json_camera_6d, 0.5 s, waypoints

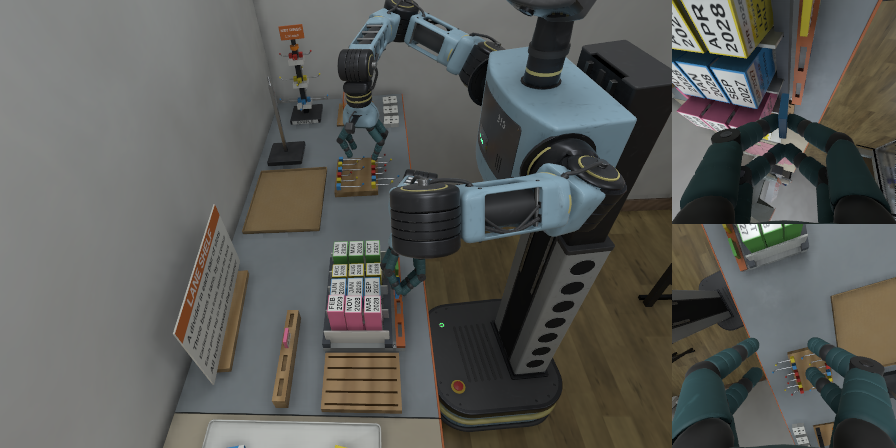R 71 -189 1017, 12 71 70, -94 -14 31, 49, tips 19 -33 131, 19 32 131, -19 32 131, -19 -33 131. L 140 136 868, -15 97 18, 99 15 4, 1, tips 19 8 130, 19 -9 130, -19 -4 130, -19 6 130. Base. Camera 1656, -12 -71 -70
{"right": {"position": [0.071, -0.189, 1.017], "rotation": [-0.321, 0.692, -0.646, -0.939, -0.144, 0.312], "gripper": 0.049, "thumb": [0.019, -0.033, 0.131], "index": [0.019, 0.032, 0.131], "middle": [-0.019, 0.032, 0.131], "ring": [-0.019, -0.033, 0.131]}, "left": {"position": [0.140, 0.136, 0.868], "rotation": [-0.010, -0.187, 0.982, 0.988, 0.148, 0.039], "gripper": 0.001, "thumb": [0.019, 0.008, 0.130], "index": [0.019, -0.009, 0.130], "middle": [-0.019, -0.004, 0.130], "ring": [-0.019, 0.006, 0.130]}, "base": [0.000, 0.000, 0.000]}

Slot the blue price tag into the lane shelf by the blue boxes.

{"right": {"position": [0.072, -0.189, 1.017], "rotation": [-0.321, 0.692, -0.647, -0.939, -0.144, 0.312], "gripper": 0.050, "thumb": [0.019, -0.033, 0.131], "index": [0.019, 0.033, 0.131], "middle": [-0.019, 0.033, 0.131], "ring": [-0.019, -0.033, 0.131]}, "left": {"position": [0.151, 0.174, 0.919], "rotation": [-0.010, -0.186, 0.982, 0.988, 0.148, 0.038], "gripper": 0.000, "thumb": [0.019, -0.014, 0.117], "index": [0.019, 0.026, 0.105], "middle": [-0.019, 0.029, 0.104], "ring": [-0.019, -0.027, 0.105]}, "base": [0.000, 0.000, 0.000]}
